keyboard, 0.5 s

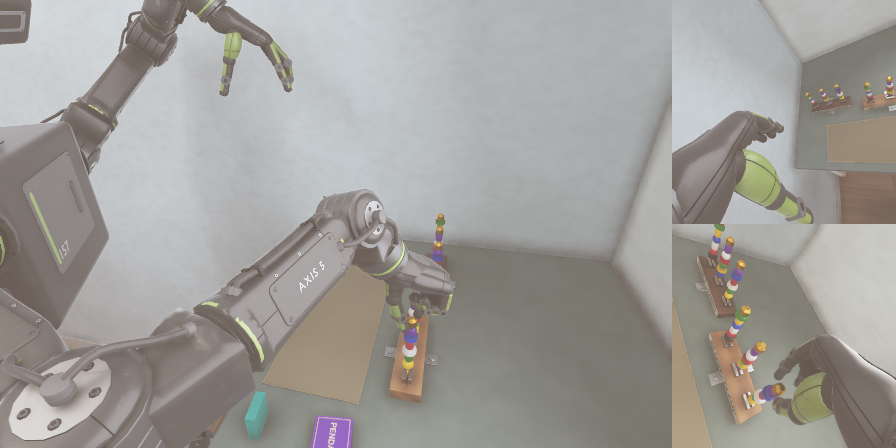R 99 398 446, 0 100 0, 92 0 40, 9, tips 9 30 125, 22 63 126, 7 44 74, -10 41 65, -22 40 59. L -153 105 758, 0 100 0, -97 0 -24, 96, tips 15 12 123, 21 -106 124, 4 -106 125, -13 -107 122, -28 -104 102. Base. Camera 544, -2 47 88, 100 4 0

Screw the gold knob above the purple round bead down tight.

R> x9 thumb 4 9 0 index -2 -9 -1 middle 0 1 2 ring 0 0 2 little 1 0 1
